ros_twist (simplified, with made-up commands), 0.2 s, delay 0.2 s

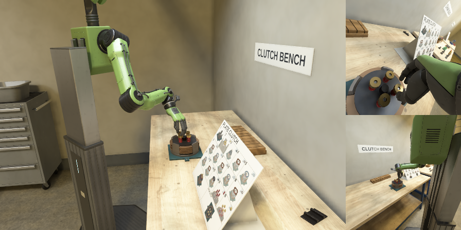R 242 -419 131, 1 -2 -100, -23 -97 2, 27, tips 14 26 124, 23 68 125, 6 68 125, -10 40 66. Base. Camera -659 -1279 646, 67 67 -32, 70 -71 -5

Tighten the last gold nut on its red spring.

twist: {linear: {x: 0.009, y: -0.008, z: 0.005}, angular: {x: 0.01, y: 0.00, z: 0.09}}
gripper: {position: 0.027}
thumb: {thumb_x: 0.000, thumb_y: 0.000, thumb_z: 0.000}
index: {index_x: 0.000, index_y: 0.000, index_z: 0.000}
middle: {middle_x: 0.000, middle_y: 0.000, middle_z: 0.000}
ring: {ring_x: 0.000, ring_y: 0.000, ring_z: 0.000}
cmd_vel: {linear: {x: 0.000, y: 0.000}, angular: {z: 0.00}}
